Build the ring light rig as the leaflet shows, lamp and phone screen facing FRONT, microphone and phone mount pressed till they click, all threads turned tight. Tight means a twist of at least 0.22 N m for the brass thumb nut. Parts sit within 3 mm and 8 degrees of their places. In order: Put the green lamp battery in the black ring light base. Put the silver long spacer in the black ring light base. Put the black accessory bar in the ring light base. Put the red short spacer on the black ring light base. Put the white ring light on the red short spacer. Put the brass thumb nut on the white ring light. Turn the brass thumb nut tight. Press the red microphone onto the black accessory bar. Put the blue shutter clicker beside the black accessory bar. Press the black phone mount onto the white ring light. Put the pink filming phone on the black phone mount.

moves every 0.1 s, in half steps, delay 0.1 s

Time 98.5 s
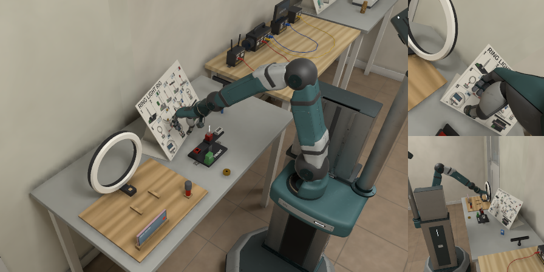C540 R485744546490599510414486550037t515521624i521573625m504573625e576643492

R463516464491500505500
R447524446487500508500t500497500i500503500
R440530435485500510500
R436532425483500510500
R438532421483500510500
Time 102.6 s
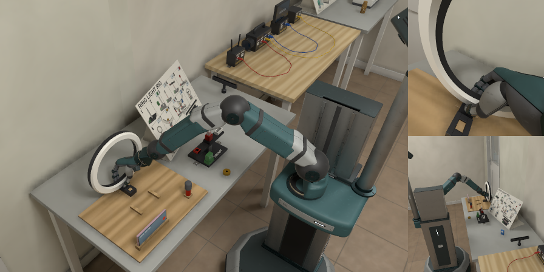C540 R423779504473592473420494560029t516524625i521568625m504568625e529677491

Rt499505500i500495500m500495500
Rt499505500i500494500m500495500
Rt500501500i500498500m500499500
Rt501512496i500492497m500496498
Rt502524491i499485494m501493496
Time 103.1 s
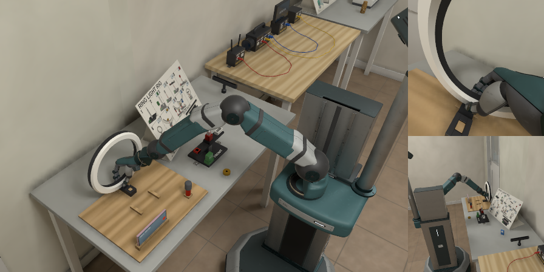C540 R423779504472592473420494560021t515528625i521564626m504564626e529677491

R502496500t503532486i499479491m501489495
R502478500t502528489i499482493m501491496
R502454500t502521493i499486495m500493497
R510430499t502524491i499484494m500492497
R520416496t503527489i499482493m500491496
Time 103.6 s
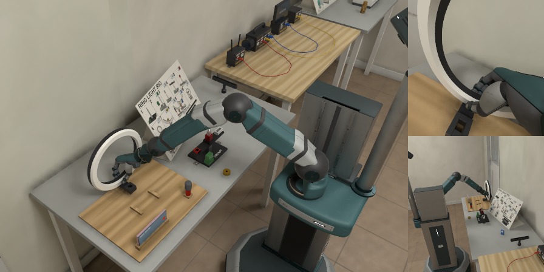C540 R424773504472592473420494560018t516530624i521563625m504563625e531675491

R530404494t503530488i499480492m500490496
R537398493
R539398493
R539398493
R539400491
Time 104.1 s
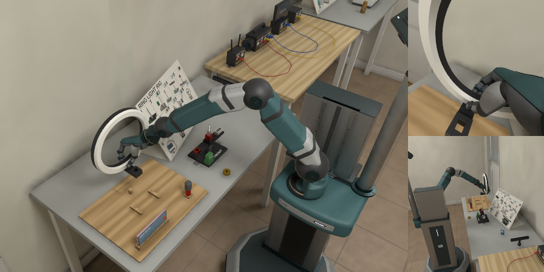C540 R432748503472592473420493560018t515530624i520563625m504563625e545659488

R537404491
R532422494
R522444495
R512470497
hold
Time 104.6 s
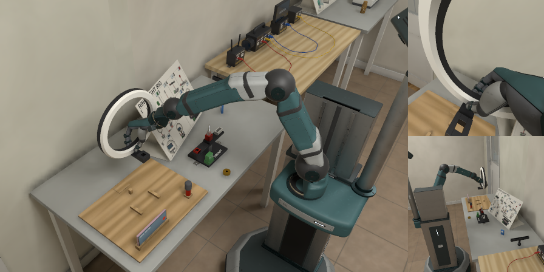C540 R441728502472592473420493560018t515530624i520563625m504563625e560648485

hold
hold
B496500498
B486500493
B471500486
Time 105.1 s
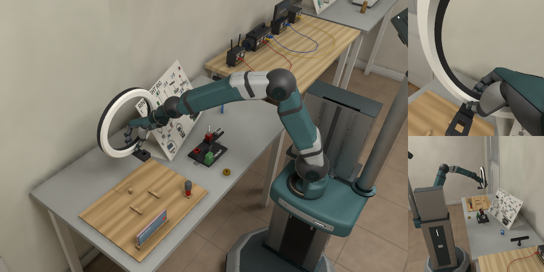C540 R441728503472592473420494560018t515530624i520563625m504563625e560648485

B458501479
R505496503498502500500 B447501474
B442501471
B440501470
B443501469
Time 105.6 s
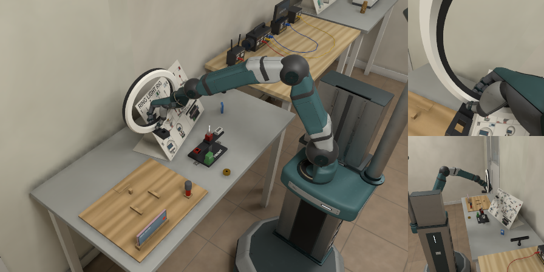C540 R462728543470592476428494569018t515530624i520563625m504563625e579648513

B450501473
B461501479
B475500487
R497500497 B488500496
R497500497 B490500504
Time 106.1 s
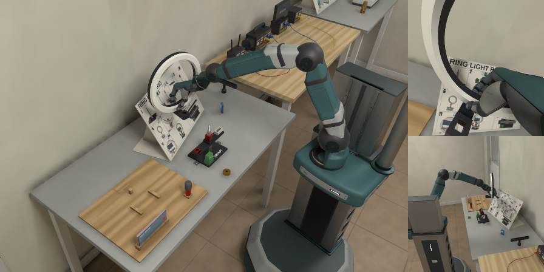C540 R477728566468592477432494573018t515530624i520563625m504563625e591648528

B479500512
B463499520
B451499527
R502496499 B443499531
B441498533
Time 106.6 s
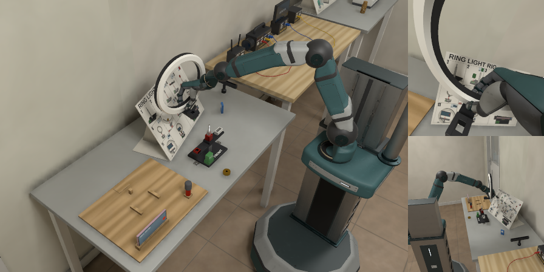C540 R486728567470592476427494569018t515530624i520563625m504563625e601648536

R502498498 B442498533
B448499528
B458499521
Rt502530488 B472499515
R498498500 B487500507
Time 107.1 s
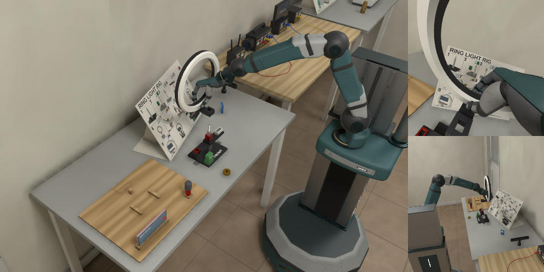C540 R501728570472592472421494561018t515530624i520563625m504563625e619648552

hold
R498500498
hold
hold
R499520494500498500500
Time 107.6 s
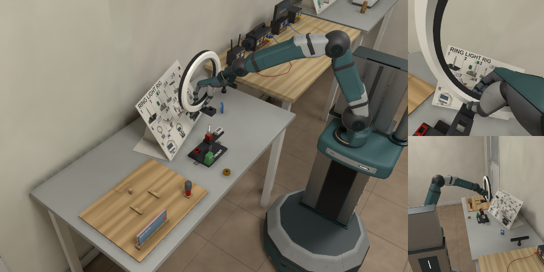C540 R502728571472592472420494560018t514530624i520563625m504563625e621648554

R498540486502496502500
R498546484502496502500
R498538486502496502500
R499522492500498502500
R500508496
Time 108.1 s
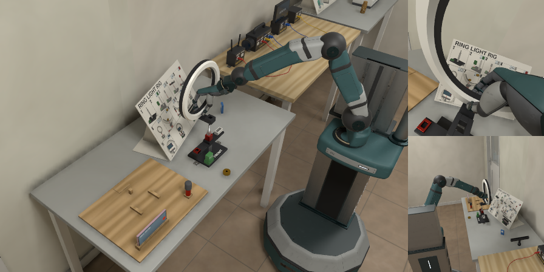C540 R501738568472592473419492558018t514530624i520563625m504563625e618650554

hold
hold
hold
R500514498496502500500
R500530498494504501500
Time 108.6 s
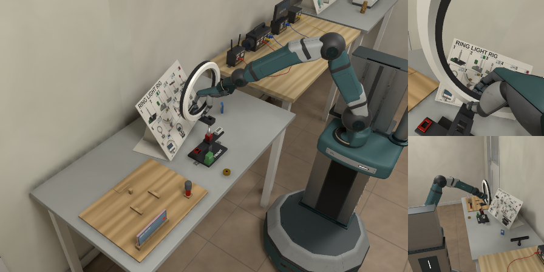C540 R501738568472592473419492558018t514530624i520563625m504563625e618650554

R500542500496504500500
R500544500
R500536500
R500522500
R502510500
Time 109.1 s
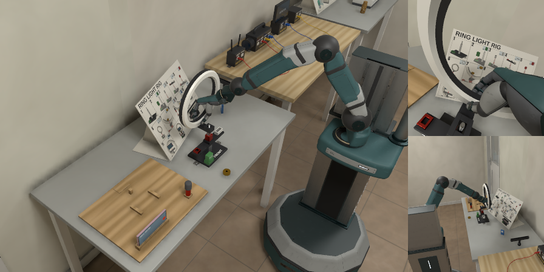C540 R501749567471591471420493560018t514530624i520563625m504563625e613654555

R502504500
hold
hold
hold
R500504500502498502500
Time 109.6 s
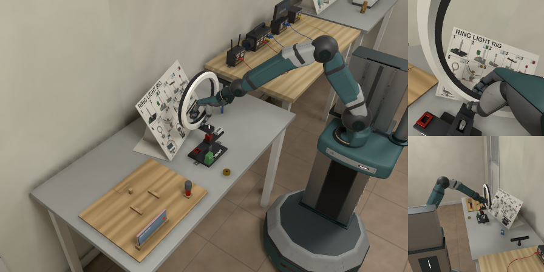C540 R501749567471591471420493560018t514530624i520563625m504563625e612654555

R500508498
R502512498502498502500
R502512500t505530488
R502514500
R500514500
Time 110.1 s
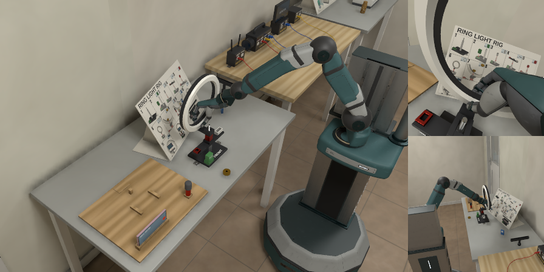C540 R501753567470591472420492559018t514530624i520563625m504563625e611655555

hold
R502502498
hold
hold
R502500500t503522492i500484495m501492497
Rt501508498i500495499m500497499
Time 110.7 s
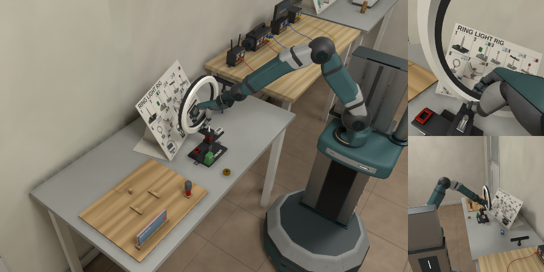C540 R501754567470591472419492559018t515530624i520563625m504563625e610655555

Rt500499500i500501500m500501500
Rt500497500i500503500m500503500
Rt500495500i500504500m500504500
Rt500491500i500508499m500508499
R500500500t500493500i501508499
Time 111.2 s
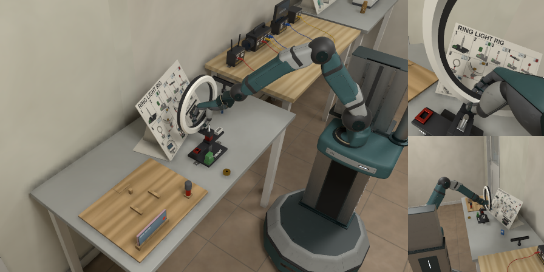C540 R501754567470591472419492559025t514527624i520567626m504567626e610655555

Rt501496500i501504500m501503500
R500498500i501500500
R505482505
R509464511500502500500
R511446511
